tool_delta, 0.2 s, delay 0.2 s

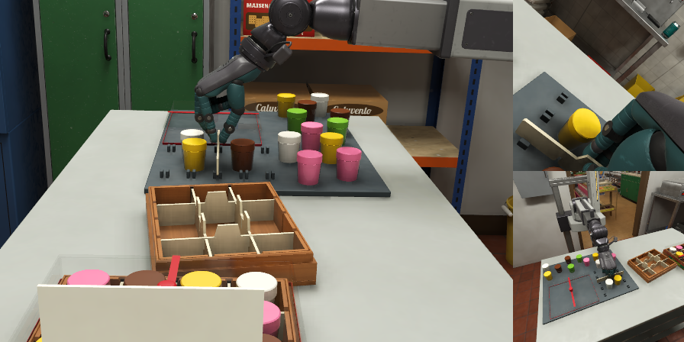R -55 298 1032, 0 100 0, -100 0 -4, 0, tips 15 41 122, 24 54 121, 7 54 123, -8 29 69, -16 30 60. Base. Camera 1240, 1 33 94, 100 -3 0

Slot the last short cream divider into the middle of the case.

R515499443500500505501t501512496i499497499m499494497r500499496l500501499
